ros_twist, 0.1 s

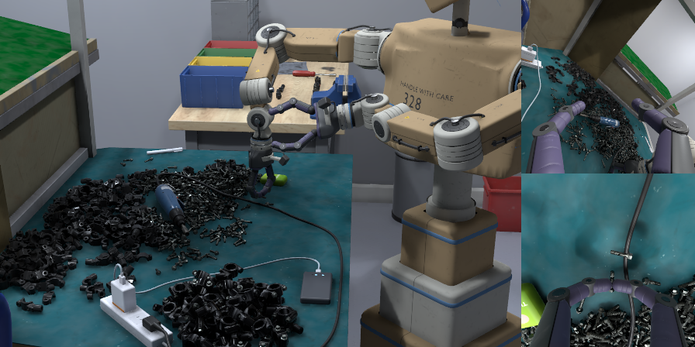R 285 -439 15, 0 1 -100, 96 27 0, 0, tips 0 -3 130, 0 13 130. L 441 -184 313, 72 -67 -18, -38 -60 70, 70, tips 0 44 146, 0 -43 146. Camera 1567 1194 877, -58 -74 -36, -79 62 -1

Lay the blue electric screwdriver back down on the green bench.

right_twist: {linear: {x: -0.004, y: -0.006, z: -0.004}, angular: {x: -0.03, y: -0.02, z: 0.66}}
right_gripper: {position: 0.000}
right_thumb: {thumb_x: 0.000, thumb_y: 0.000, thumb_z: 0.000}
right_index: {index_x: 0.000, index_y: 0.000, index_z: 0.000}
left_twist: {linear: {x: 0.000, y: 0.000, z: 0.000}, angular: {x: 0.00, y: 0.00, z: 0.00}}
left_gripper: {position: 0.070}
left_thumb: {thumb_x: 0.000, thumb_y: 0.000, thumb_z: 0.000}
left_index: {index_x: 0.000, index_y: 0.000, index_z: 0.000}
